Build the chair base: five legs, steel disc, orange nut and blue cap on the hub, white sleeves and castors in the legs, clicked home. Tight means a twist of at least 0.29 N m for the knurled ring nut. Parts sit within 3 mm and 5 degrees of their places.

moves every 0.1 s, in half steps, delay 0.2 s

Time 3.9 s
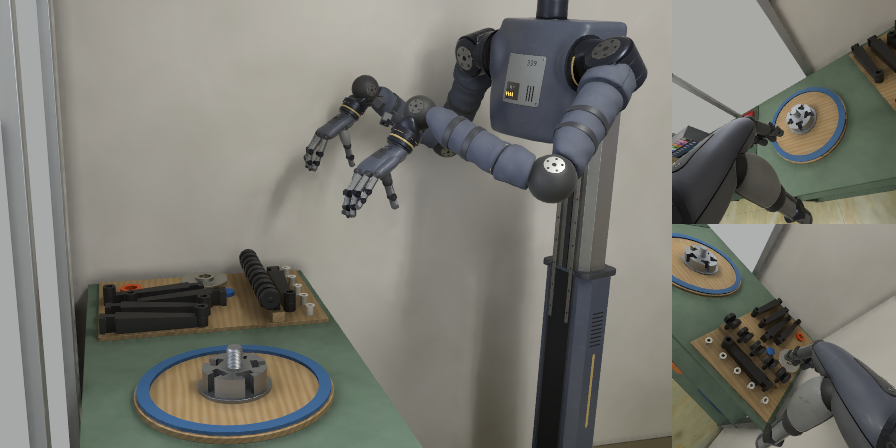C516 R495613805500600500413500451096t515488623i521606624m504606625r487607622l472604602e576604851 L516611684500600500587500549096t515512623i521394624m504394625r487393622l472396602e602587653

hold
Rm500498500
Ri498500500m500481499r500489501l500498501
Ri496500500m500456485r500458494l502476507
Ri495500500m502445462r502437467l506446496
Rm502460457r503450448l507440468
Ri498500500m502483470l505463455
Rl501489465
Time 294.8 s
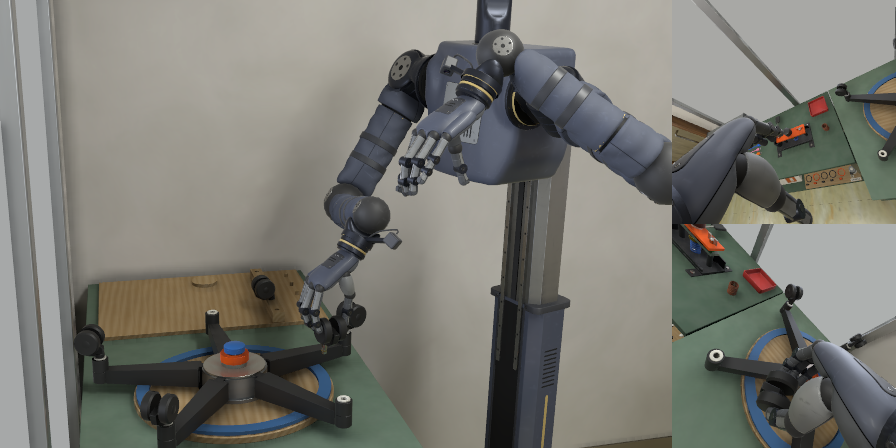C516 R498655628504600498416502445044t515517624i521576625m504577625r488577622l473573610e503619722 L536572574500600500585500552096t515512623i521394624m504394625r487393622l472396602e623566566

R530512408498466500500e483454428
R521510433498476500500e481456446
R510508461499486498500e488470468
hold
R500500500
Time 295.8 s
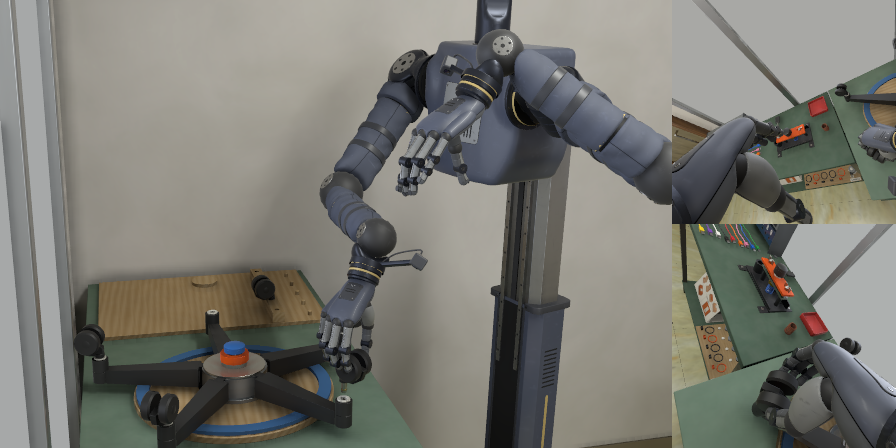C516 R507659600506600499441502419044t515517624i521576625m504577625r488577622l473573610e501607700 L536572574500600500585500552096t515512623i521394624m504394625r487393622l472396602e623566566

R500516500e495492495
R500518502e495494495
R500520502e497496495
R500522502e497496495
R500520500e497496495
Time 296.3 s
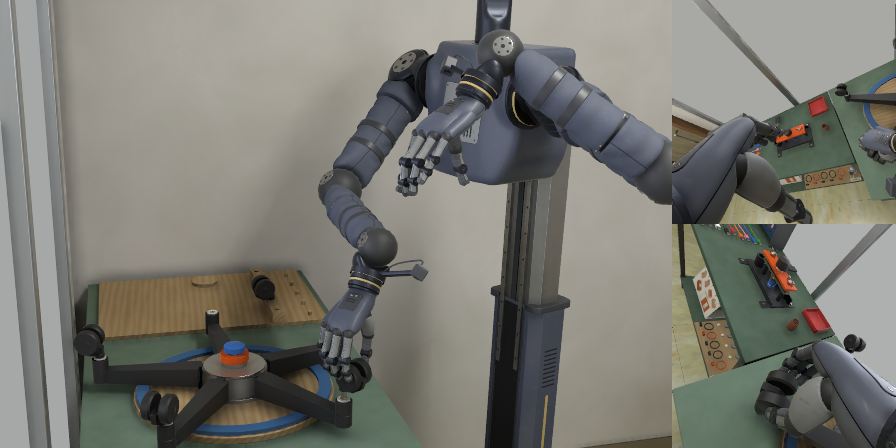C516 R508664599506600500441504420043t515518624i521576625m504576625r488576621l473570610e500605698 L536572574500600500585500552096t515512623i521394624m504394625r487393622l472396602e623565566

R500512500
hold
hold
hold
R500516502
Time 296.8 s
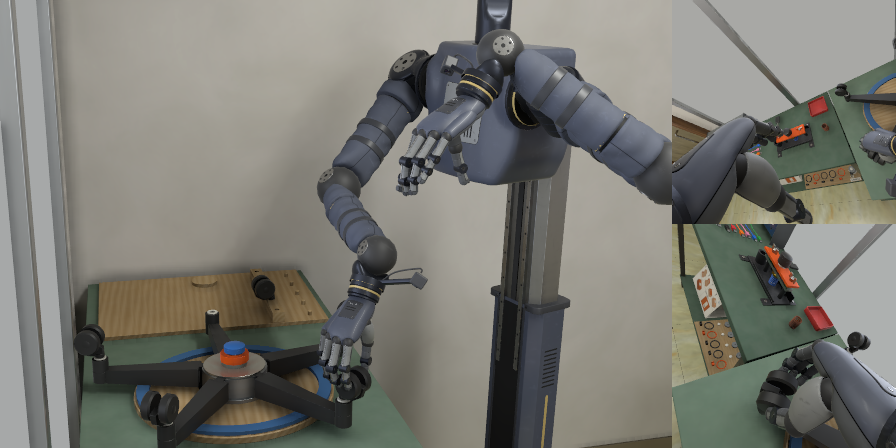C516 R507667599506600500441503420043t515518624i521575625m504576625r488576621l473570610e499604697 L536572574500600500585500552096t515512623i521394624m504394625r487393622l472396602e623566566

R500526502502500500500
R499532504
R497538505
R497540505502502499500t506555473r500493500
hold
hold
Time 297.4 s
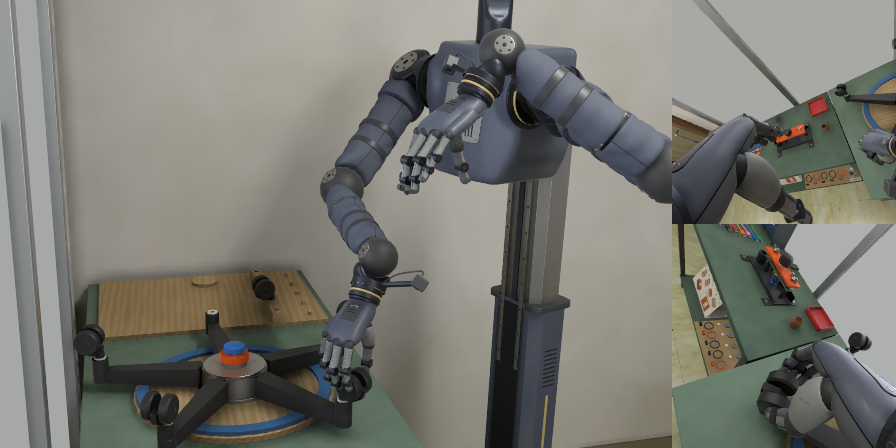C516 R508668599505600500441503420043t516517624i521575625m504576625r488576621l473570610e500604696 L536572575500600500585500552096t515512623i521394624m504394625r487393622l472396602e623566566

hold
R497526505
R497516505
R497506505
R497496505
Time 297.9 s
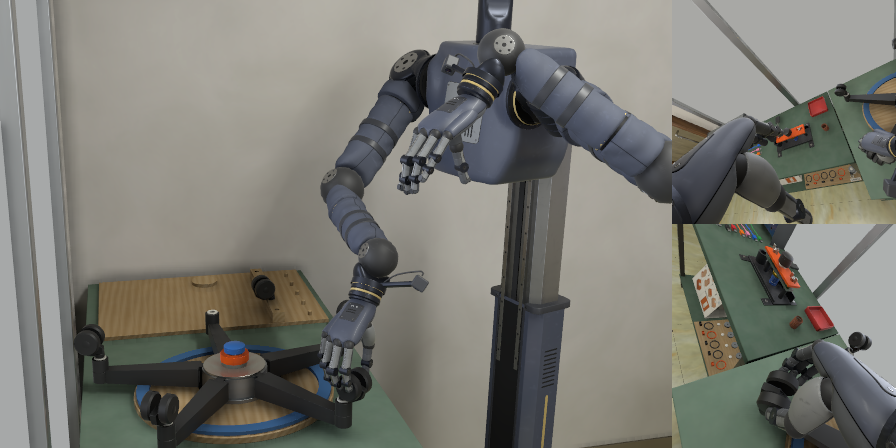C516 R508668599505600500440503420043t516517624i521575625m504576625r488576622l473570610e500605696 L536572575500600500585500552096t515512623i521394624m504394625r487393622l472396602e623566566

R499496504
R499496504
hold
Rr500491498
hold
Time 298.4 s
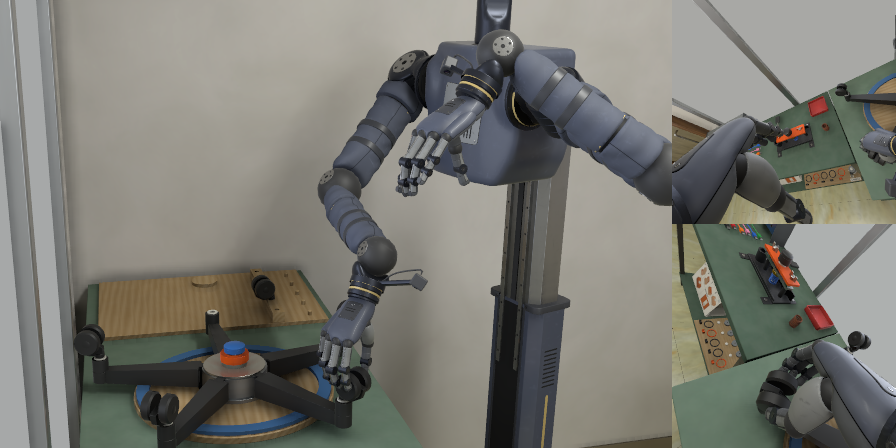C516 R507667599506600501440504420043t516517624i521575625m505576625r488576622l473570610e500605697 L536572574500600500585500552096t515512623i521394624m504394625r487393622l472396602e622566566

R502498500
R502496500
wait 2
Rt502531492i499483497m500490498r500496499
Rt500501500i500500501m500499500r500500501
Rt500499500i500501500m500501500r500502500l500502500
Rt500498500i500502500m500502500r500503500l500503500
Rt500497499i500503499m500503499r500504499l500505500
Rt500492499i500507499m500507499r500507500l500512500
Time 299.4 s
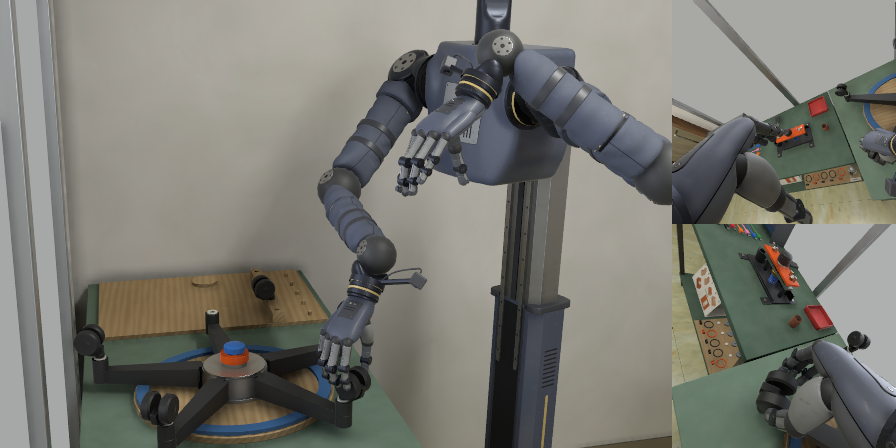C516 R507667599506600501440504420048t515515624i521577626m504578626r487577622l473570610e500605697 L536572574500600500585500552096t515512623i521394624m504394625r487393622l472396602e622566566

Rt500492500i500509500m500509500r500507500l501511500
Rt500496500i500505500m500505500r500503500
Rt500500501i499500500m500499500l500505499
Ri500498500m500498500
R500492502t500501500e488490499
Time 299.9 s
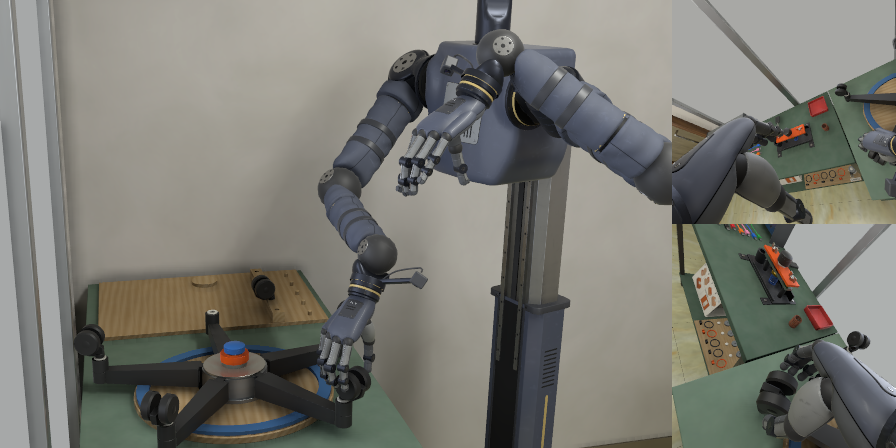C516 R507667599506600501440504420064t515507624i521586626m504587626r487586622l473584610e500605697 L536572574500600500585500552096t515512623i521394624m504394625r487393622l472396602e623566566

R500474502t500501500e476476496
R500462502e472472495
R500458500e480478497
R500470500
R500484500
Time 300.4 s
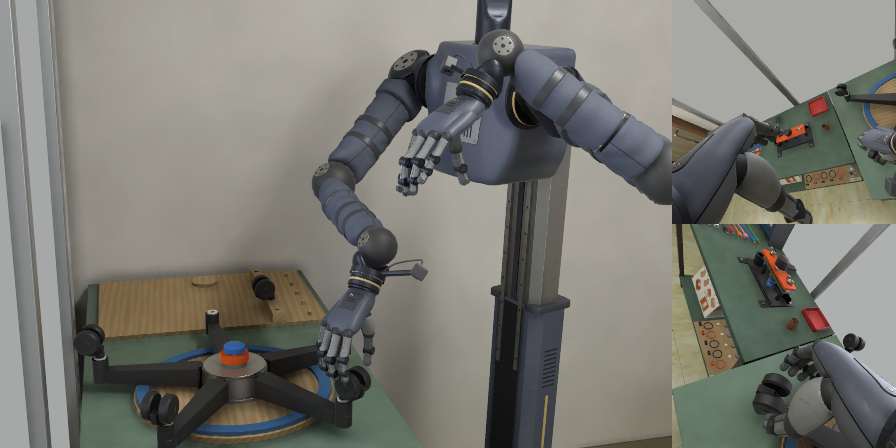C516 R507662600506600501440504420061t515509624i521584626m504585625r487585622l473587609e496601696 L536572574500600500585500552096t515512623i521394624m504394625r487393622l472396602e623566566

hold
R500500500
hold
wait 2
Re515520506
Re532538512
